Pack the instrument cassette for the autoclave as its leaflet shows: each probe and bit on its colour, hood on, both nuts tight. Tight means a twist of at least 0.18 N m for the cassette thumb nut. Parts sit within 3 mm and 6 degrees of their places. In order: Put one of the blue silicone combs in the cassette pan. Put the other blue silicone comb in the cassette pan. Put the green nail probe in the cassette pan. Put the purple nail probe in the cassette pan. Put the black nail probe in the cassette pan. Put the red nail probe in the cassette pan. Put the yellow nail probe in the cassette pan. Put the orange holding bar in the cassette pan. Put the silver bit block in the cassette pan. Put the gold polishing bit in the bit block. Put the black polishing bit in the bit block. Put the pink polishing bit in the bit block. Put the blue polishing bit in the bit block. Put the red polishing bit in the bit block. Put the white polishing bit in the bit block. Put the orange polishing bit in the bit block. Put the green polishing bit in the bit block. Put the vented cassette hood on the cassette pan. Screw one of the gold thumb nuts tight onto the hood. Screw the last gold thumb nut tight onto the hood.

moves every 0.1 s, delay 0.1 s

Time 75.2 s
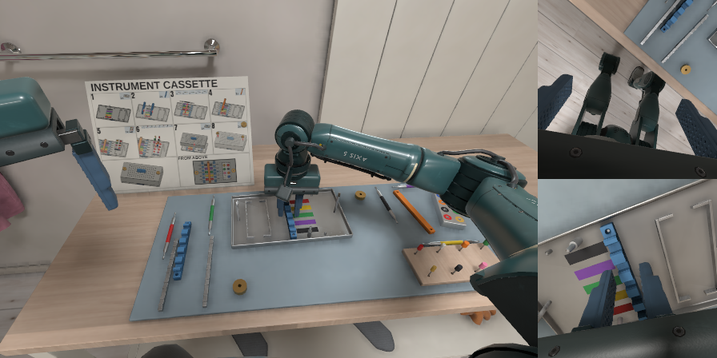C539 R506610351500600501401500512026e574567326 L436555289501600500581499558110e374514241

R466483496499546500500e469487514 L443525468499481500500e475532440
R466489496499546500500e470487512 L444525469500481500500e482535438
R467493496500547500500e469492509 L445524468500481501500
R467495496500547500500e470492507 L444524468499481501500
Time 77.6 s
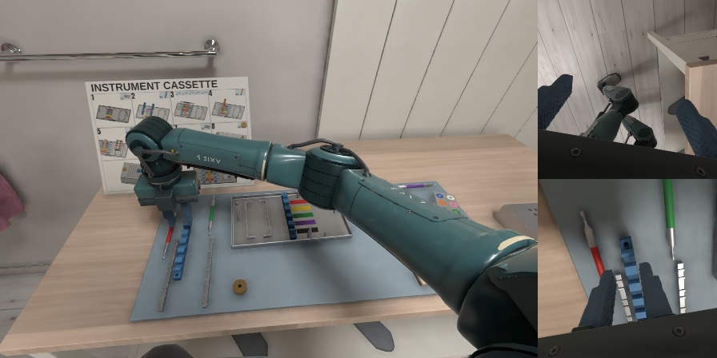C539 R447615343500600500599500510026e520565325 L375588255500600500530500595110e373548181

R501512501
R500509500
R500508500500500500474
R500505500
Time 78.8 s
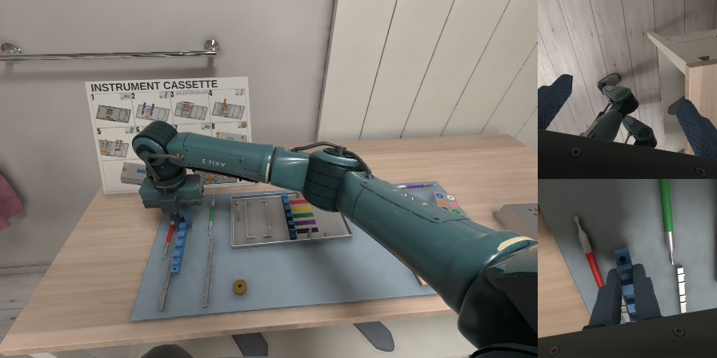C539 R449611344499600500600501509013e523562328 L375588255500600500530500595110e373548181

R541462514
R553480517e549486514
R558497519499499499500e555493509
R561508520e554502503
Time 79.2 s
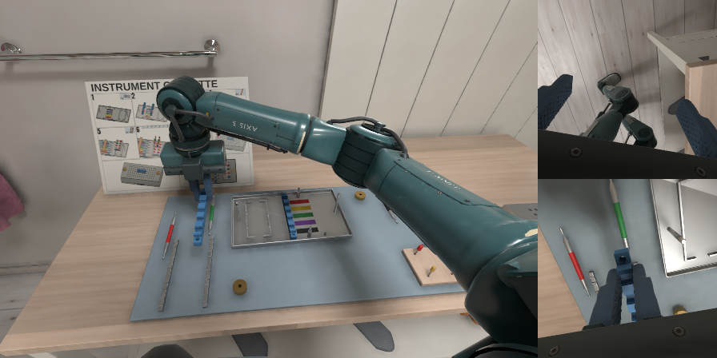C539 R468598350500600501600500509013e543556333 L375588255500600500530500595110e372548181

R561511521500499500500e554506498
R561512520 L500500500
R560512520
R560512520
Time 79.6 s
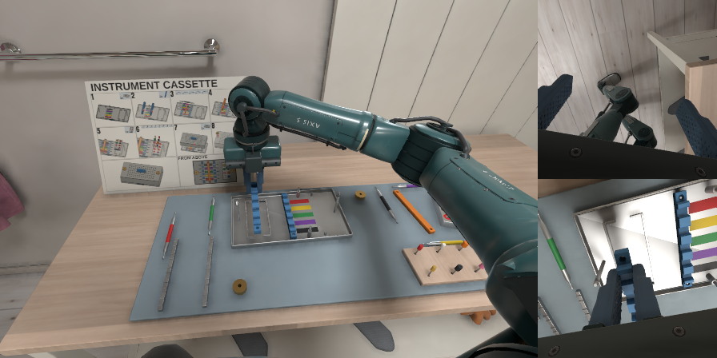C539 R494602359499600500599500511013e566558331 L375588255500600500530500595110e372548181

R559513520500499499500
R554516518
R546518515
R532519510
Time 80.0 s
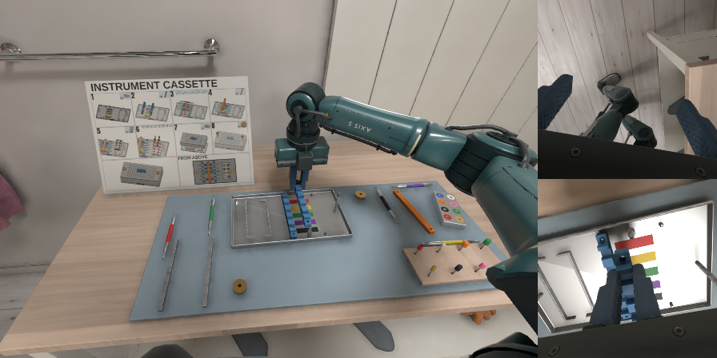C539 R519609368500600500599500512013e582559325 L375588255500600500530500595110e372548181

R518517506500500500500
R507511503
R502504501
hold
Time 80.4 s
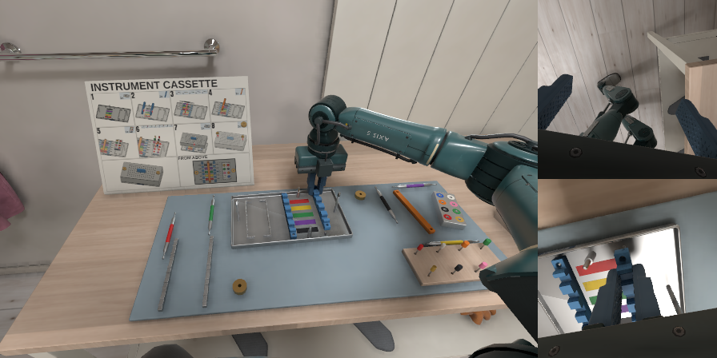C539 R526615370500600500599500512013e585560323 L375588255500600500530500595110e372548181

hold
R500503500
R500507500
R500508500
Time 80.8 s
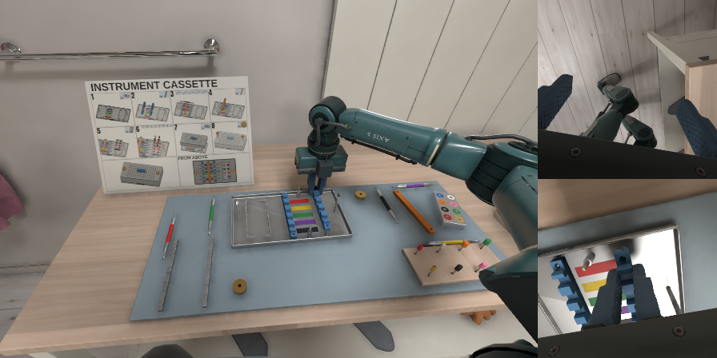C539 R526616370500600500599500512013e585561323 L375588255500600500530500595110e372548181

R500507500
R499508500
R499510500
R500508500
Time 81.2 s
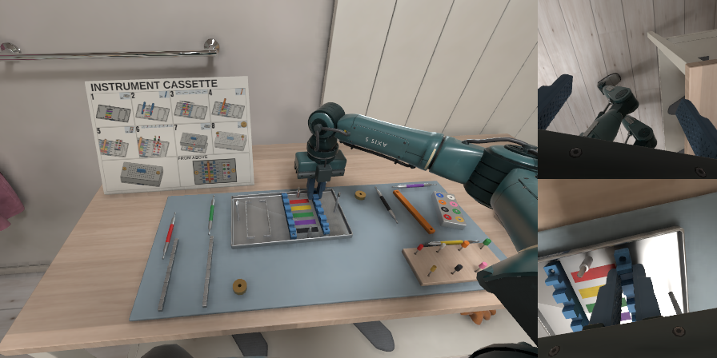C539 R526619370500600500599500512013e584562323 L375588255500600500530500595110e372548181

hold
hold
R500502500500500500510
R500502500500500500506
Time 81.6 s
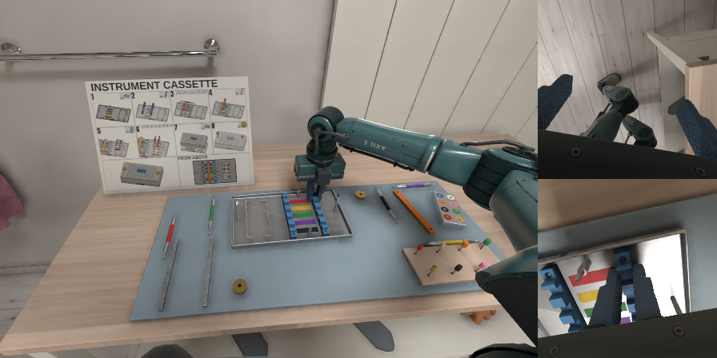C539 R526620370500600500599500512017e584562323 L375588255500600500530500595110e372548181

hold
hold
R500495500
R500488500
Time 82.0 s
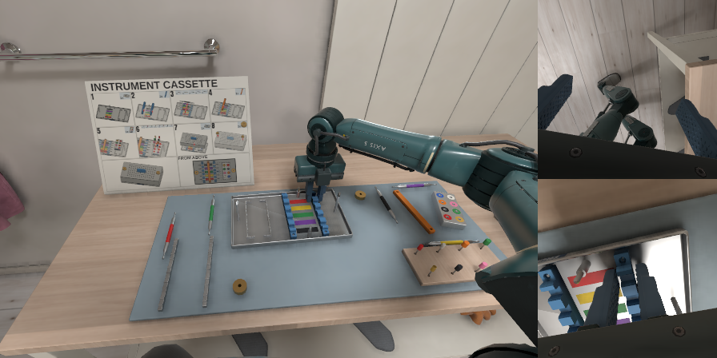C539 R526620370500600500599500512019e584562323 L375588255500600500530500595110e372548181

R494480499
R484473497
R467474495
R449482492
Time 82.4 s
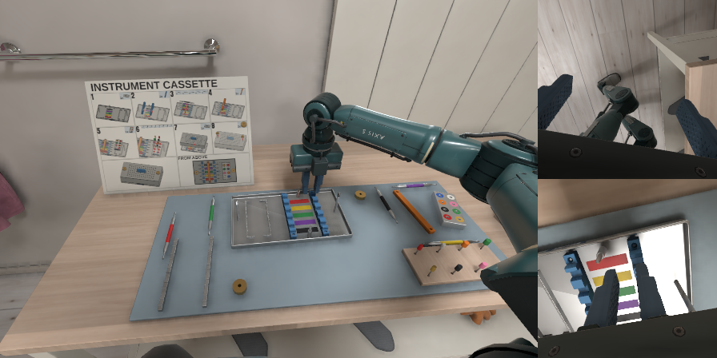C539 R518610369500600500599500512019e580560326 L375587255500600500530500595110e372548181

R437492490
R432497490
R432500490
R432501489
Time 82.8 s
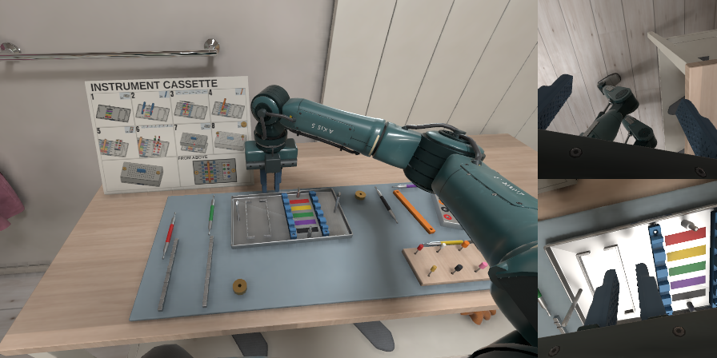C539 R490608364500600500599500512019e557560332 L375588255500600500530500595110e372548181

R434504489
R439507490
R451511492500501501500
R469515495
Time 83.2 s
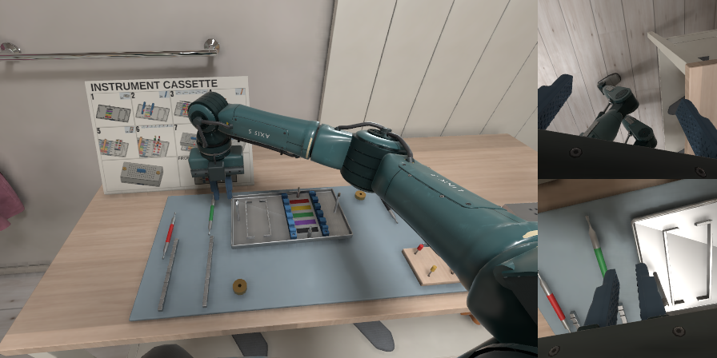C539 R464611360500600500599500511019e533560331 L375588255500600500530500595110e373548181

R485514498
R495507500
R499502500
hold
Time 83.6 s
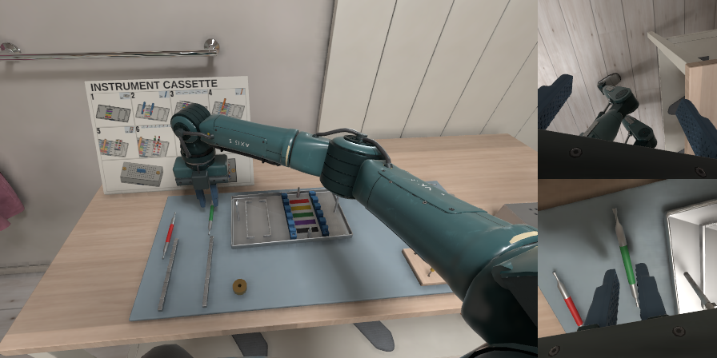C539 R460614359500600500599500511019e529562329 L375588255500600500530500595110e372548181

hold
R501511499500501500500
R501521497
R500522498500501500500
